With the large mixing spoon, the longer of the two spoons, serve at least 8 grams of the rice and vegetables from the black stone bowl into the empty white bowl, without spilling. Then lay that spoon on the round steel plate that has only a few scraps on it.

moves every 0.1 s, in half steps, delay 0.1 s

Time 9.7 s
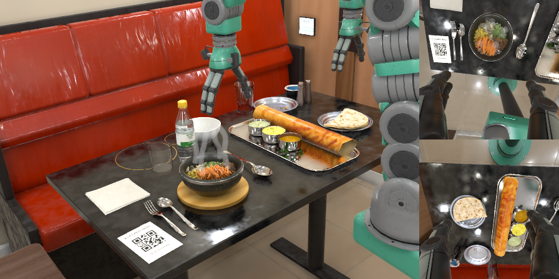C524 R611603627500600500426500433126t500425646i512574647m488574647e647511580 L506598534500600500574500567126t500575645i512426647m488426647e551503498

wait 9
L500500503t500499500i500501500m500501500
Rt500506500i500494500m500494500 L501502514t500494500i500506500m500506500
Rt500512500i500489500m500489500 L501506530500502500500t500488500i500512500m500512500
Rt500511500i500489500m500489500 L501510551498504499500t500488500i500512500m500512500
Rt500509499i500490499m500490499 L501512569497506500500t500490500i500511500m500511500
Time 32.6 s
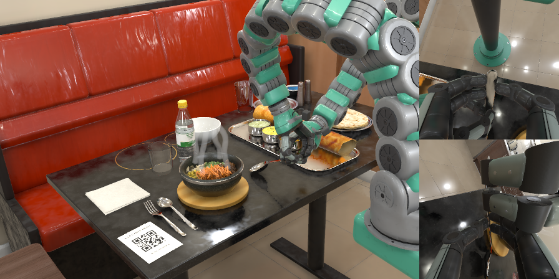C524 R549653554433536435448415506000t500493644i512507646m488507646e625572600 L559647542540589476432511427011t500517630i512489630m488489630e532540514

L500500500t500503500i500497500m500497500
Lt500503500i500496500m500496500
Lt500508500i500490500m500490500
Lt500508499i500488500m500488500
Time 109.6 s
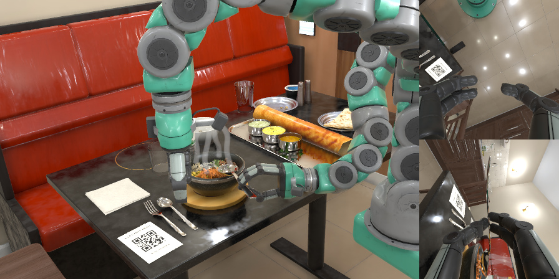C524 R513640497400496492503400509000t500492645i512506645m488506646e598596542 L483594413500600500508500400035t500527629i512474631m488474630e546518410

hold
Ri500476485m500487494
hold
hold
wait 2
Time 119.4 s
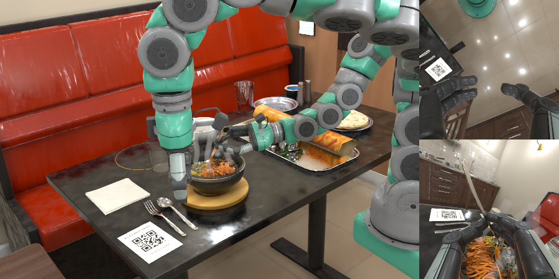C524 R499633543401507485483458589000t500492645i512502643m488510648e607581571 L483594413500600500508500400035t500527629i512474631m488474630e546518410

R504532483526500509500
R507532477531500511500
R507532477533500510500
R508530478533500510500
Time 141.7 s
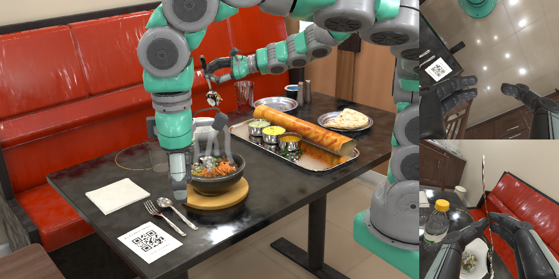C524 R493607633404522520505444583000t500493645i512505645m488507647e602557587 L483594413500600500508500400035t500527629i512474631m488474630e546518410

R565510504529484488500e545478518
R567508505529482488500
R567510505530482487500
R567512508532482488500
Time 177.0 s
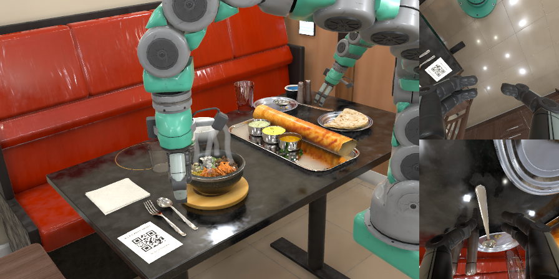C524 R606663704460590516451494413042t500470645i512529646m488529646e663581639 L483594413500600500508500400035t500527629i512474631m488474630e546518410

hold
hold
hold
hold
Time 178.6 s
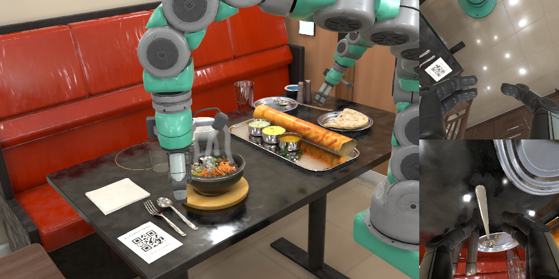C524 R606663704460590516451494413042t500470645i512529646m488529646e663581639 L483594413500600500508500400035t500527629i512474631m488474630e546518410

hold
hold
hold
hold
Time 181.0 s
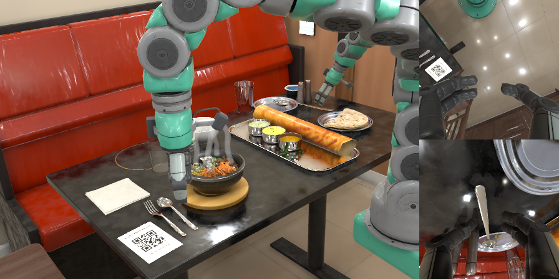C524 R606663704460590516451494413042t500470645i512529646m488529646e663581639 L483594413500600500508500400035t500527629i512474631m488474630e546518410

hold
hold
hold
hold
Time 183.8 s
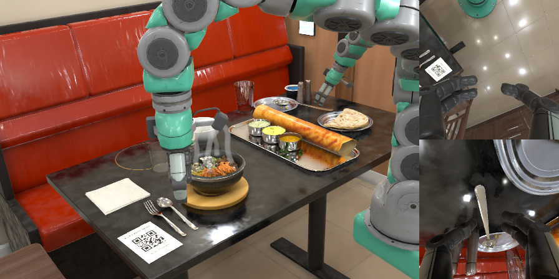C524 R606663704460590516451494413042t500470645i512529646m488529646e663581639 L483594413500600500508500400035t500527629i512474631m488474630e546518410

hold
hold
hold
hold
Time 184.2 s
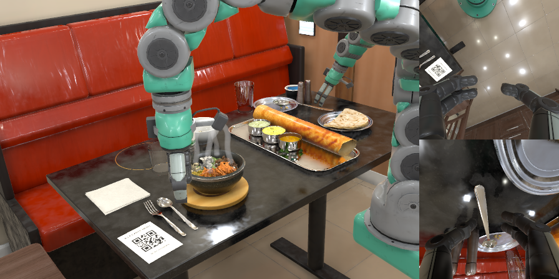C524 R606663704460590516451494413042t500470645i512529646m488529646e663581639 L483594413500600500508500400035t500527629i512474631m488474630e546518410

hold
hold
hold
hold
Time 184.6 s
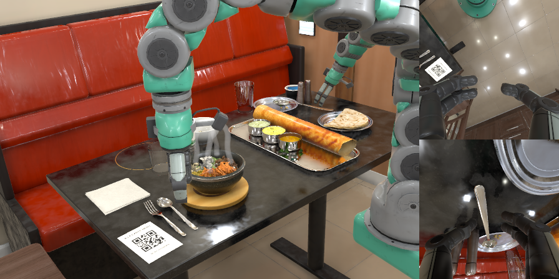C524 R606663704460590516451494413042t500470645i512529646m488529646e663581639 L483594413500600500508500400035t500527629i512474631m488474630e546518410

hold
hold
hold
hold
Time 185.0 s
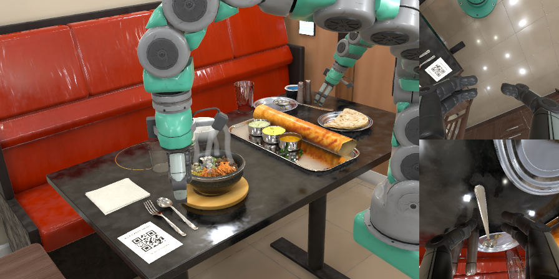C524 R606663704460590516451494413042t500470645i512529646m488529646e663582639 L483594413500600500508500400035t500527629i512474631m488474630e546518410

hold
hold
hold
hold
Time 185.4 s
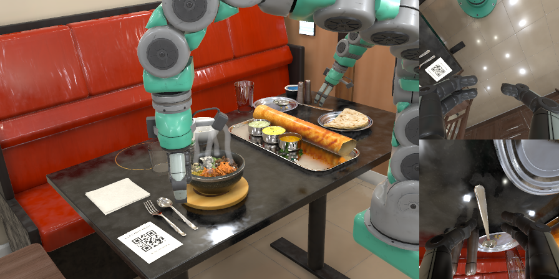C524 R606663704460590516451494413042t500470645i512529646m488529646e663582639 L483593413500600500508500400035t500527629i512474631m488474630e546518410

hold
hold
hold
hold
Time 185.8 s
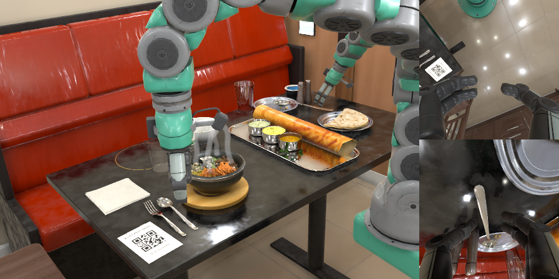C524 R606663704460590516451494413042t500470645i512529646m488529646e663581639 L483594413500600500508500400035t500527629i512474631m488474630e546518410

hold
hold
hold
R496508507500498500500t500502500i500497500m500497500
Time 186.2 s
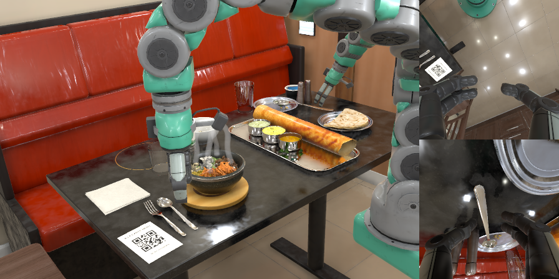C524 R606663704460590516451494413042t500470645i512529646m488529646e663581639 L483594413500600500508500400035t500527629i512474631m488474630e546518410

R494516516501496498500t500504500i500496500m500496500
R491522516501494498500i500496500
R493526515t500501500i500499500m500499500
R496520510503498500500t500508499i500493499m500494499e491514508
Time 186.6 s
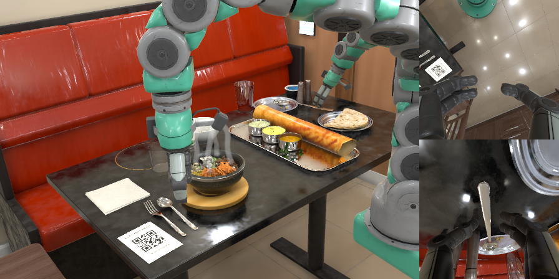C524 R605667707461591515453494412035t500473645i512525646m488525646e662587641 L483594413500600500508500400035t500527629i512474631m488474630e546518410

R497518503t500501500i500499500m500499500e489498501
R497516500t500507499i500494499m500494499e492500501
R499512502500500500500t500498501i500502501m500502501e497506503
R500508500
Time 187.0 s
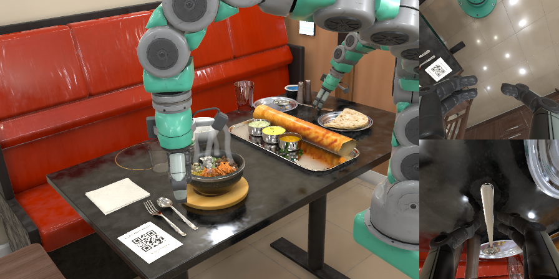C524 R605670708460590516454495411026t500478644i512521646m488522646e660590643 L483594413500600500508500400035t500527629i512474631m488474630e546518410

Rt500496501
hold
Ri500501500
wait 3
Rt500501500i500498500m500499500
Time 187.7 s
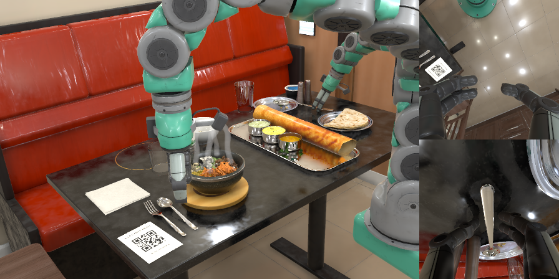C524 R605671708460590516454495411033t500474645i512525647m488524647e660590643 L483594413500600500508500400035t500527629i512474631m488474630e546518410

Rt500505500i500494500m500495500
hold
Rt500505500i500494500m500495500
Rt500505500i500494500m500495500
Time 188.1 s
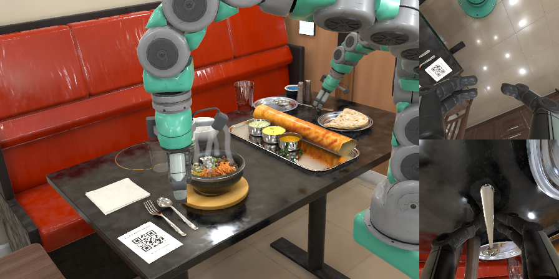C524 R605671708460590516454495411025t500479645i512520647m488520647e660590643 L483594413500600500508500400035t500527629i512474631m488474630e546518410

Rt500505500i500494500m500495500
Rt500505500i500494500m500495500
Rt500505500i500494500m500495500
Rt500505500i500494499m500495500
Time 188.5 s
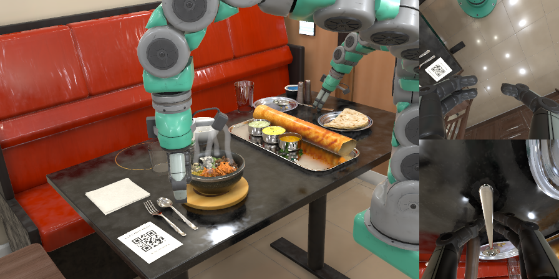C524 R605671707460590515454495411014t500484645i512515647m488515647e660590643 L483593413500600500508500400035t500527629i512474631m488474630e546518410

Rt500499500i500499499m500495500
Rm500495500
Rm500494500
Rt500505498i500496499m500499499
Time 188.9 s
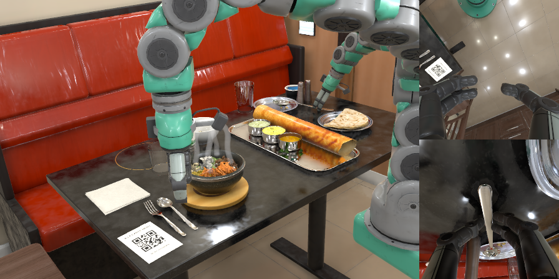C524 R605671708460591515454495411012t500483646i512514647m488510647e660590643 L483594413500600500508500400035t500527629i512474631m488474630e546518410

Rt500509497i500495498m500498498
Rt500508498i500494499m500498498
hold
hold
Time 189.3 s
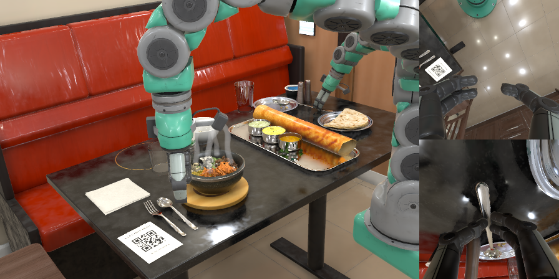C524 R605671708460590516454495411002t500490644i512510646m488507645e660590643 L483594413500600500508500400035t500527629i512474631m488474630e546518410

Rt500503499i500497499m500498500
Ri500496499
Rt500504499
hold
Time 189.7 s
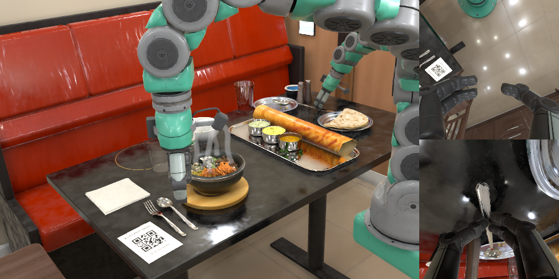C524 R605671708460590516454495411000t500490644i512509646m488505645e660590643 L483594413500600500508500400035t500527629i512474631m488474630e546518410

Rm500499500
Ri500496498
Ri500495498m500499499
Rt500504498
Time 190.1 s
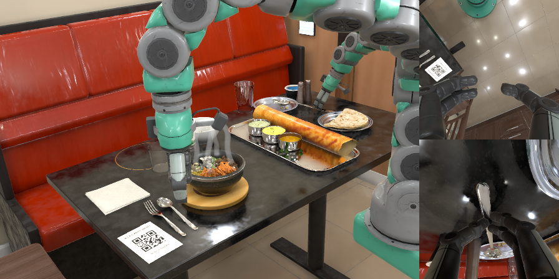C524 R605671708460590516454495411000t500491644i512509646m488505645e660589643 L483594413500600500508500400035t500527629i512474631m488474630e546518410

hold
hold
Rt500504499
hold
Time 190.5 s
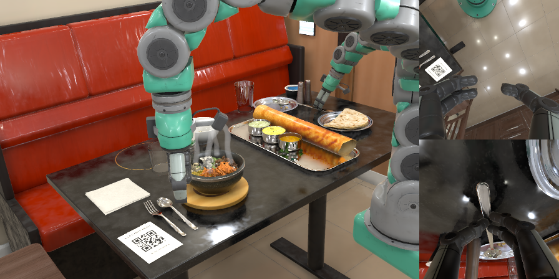C524 R605671708460591516454495411000t500491644i512508646m488504644e660589643 L483594413500600500508500400035t500527629i512474631m488474630e546518410

hold
hold
hold
hold
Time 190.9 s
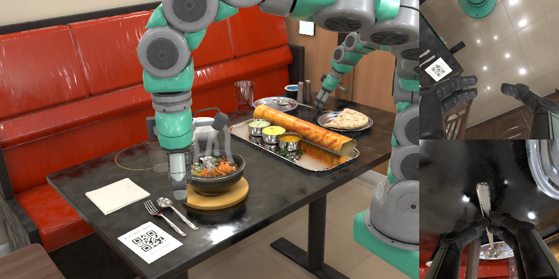C524 R605671708460591516454495411000t500491645i512508645m488504644e660589643 L483594413500600500508500400035t500527629i512474631m488474630e546518410

hold
hold
hold
hold
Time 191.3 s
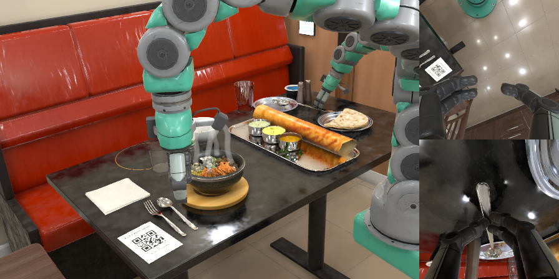C524 R605671708460591516454495411000t500491645i512508645m488504644e660589643 L483594413500600500508500400035t500527629i512474631m488474630e546518410

hold
hold
hold
hold
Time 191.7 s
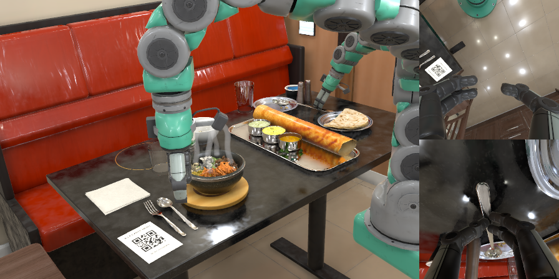C524 R605671708460591516454495411000t500491645i512508645m488504644e660589643 L483594413500600500508500400035t500527629i512474631m488474630e546518410

hold
hold
hold
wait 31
R500498500i500498500m500500501
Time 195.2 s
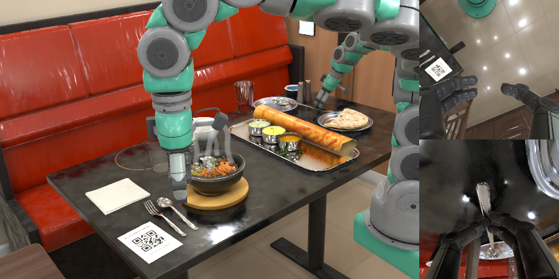C524 R605670708460591516454495411000t500491645i512507645m488504644e660589643 L483593413500600500508500400035t500527629i512474631m488474630e546518410

R499492502t500497500i500503501m500506502
R496486502496498499500t500488501i500512501m500515502
R499488502491496498500t500484502i500516501m500519502
R503494500t500487501m500515501
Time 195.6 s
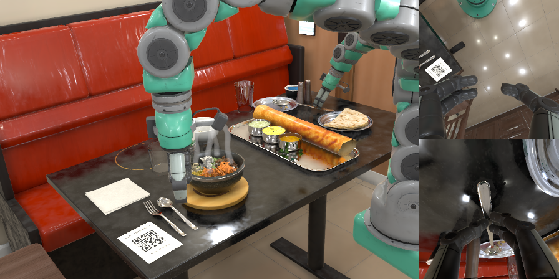C524 R604669708461591514455494411004t500488645i512510646m488509646e660589643 L483594413500600500508500400035t500527629i512474631m488474630e546518410

R503502500496500499500
R500500500498500499500
hold
Rt500499500
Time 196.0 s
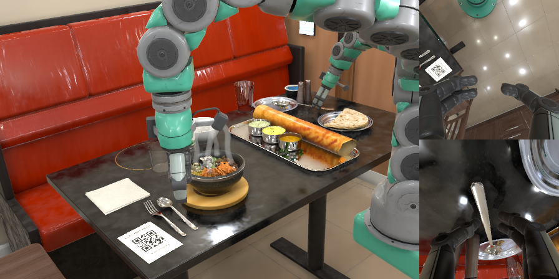C524 R605668707462592511455492411031t500476646i512524647m488523647e659592645 L483594413500600500508500400035t500527629i512474631m488474630e546518410

hold
hold
hold
hold
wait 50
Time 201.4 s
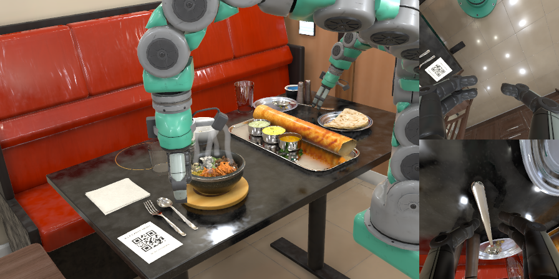C524 R605668708462592511455492411032t500475646i512524647m488524647e659592645 L483594413500600500508500400035t500527629i512474631m488474630e546518410

hold
hold
hold
hold
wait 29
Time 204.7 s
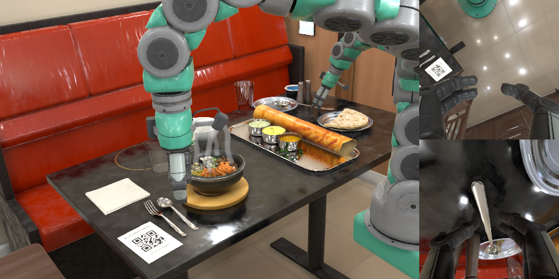C524 R605668708462592511455492411032t500475646i512524647m488524647e659592645 L483594413500600500508500400035t500527629i512474631m488474630e546518410

hold
hold
hold
hold
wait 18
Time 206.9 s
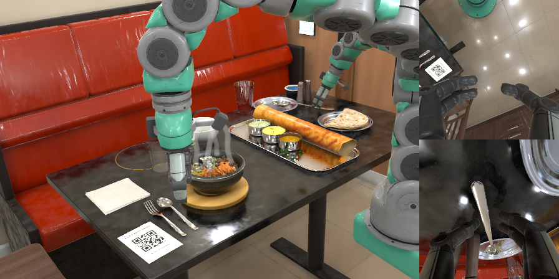C524 R605668708462592511455492411032t500475646i512524647m488524647e659592645 L483594413500600500508500400035t500527629i512474631m488474630e546518410

hold
hold
hold
hold
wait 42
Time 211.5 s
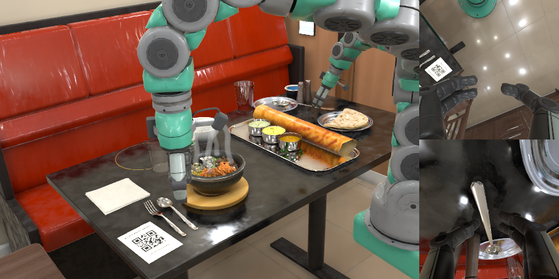C524 R605668708462592511455492411032t500475646i512524647m488524647e659592645 L483594413500600500508500400035t500527629i512474631m488474630e546518410

hold
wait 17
R499502502503498500500
R497502503506496500500
R497504503508494499500
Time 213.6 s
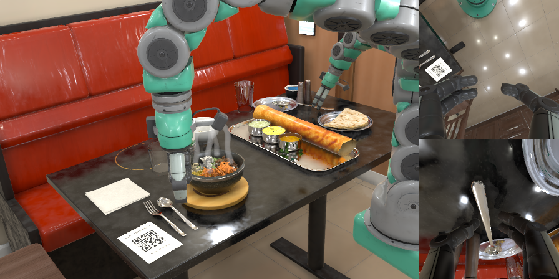C524 R604668708462592512457494410032t500475646i512524647m488524647e659591644 L483594413500600500508500400035t500527629i512474631m488474630e546518410

R498506506508492499500e497494497
R499508507506494500500e492496501
R498512506e490502502
R495514506
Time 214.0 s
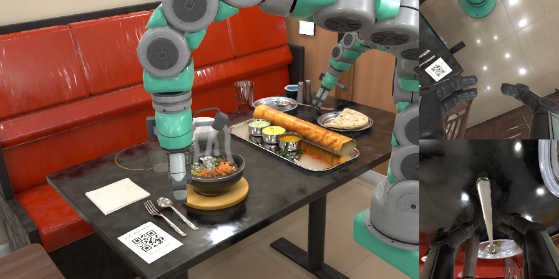C524 R604670709461591514461498408032t500475646i512524647m488524647e658591644 L483594413500600500508500400035t500527629i512474631m488474630e546518410

R496512505
R497506503
R499504502
hold
